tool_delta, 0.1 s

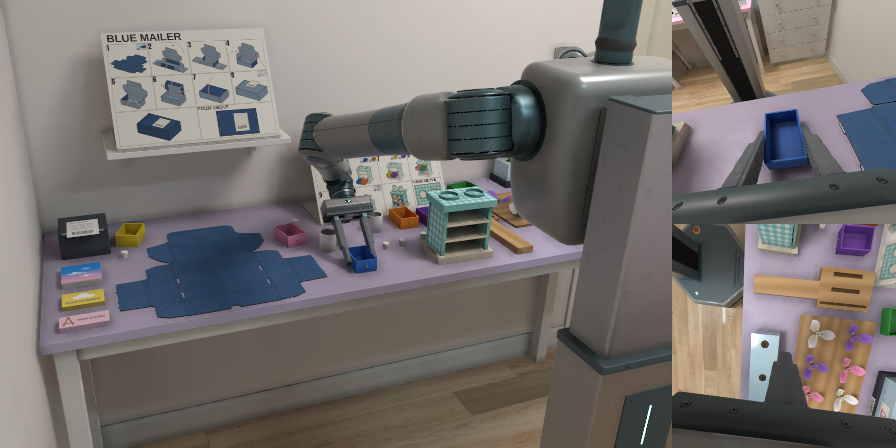R 612 543 1740, 0 100 0, -31 0 95, 0. L 72 742 1513, 25 64 -73, -95 0 -32, 56. Base. Camera 762, 1 39 92, 100 -1 0

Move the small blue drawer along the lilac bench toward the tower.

R500500500500500500500 L498500501500500500515 B500500500
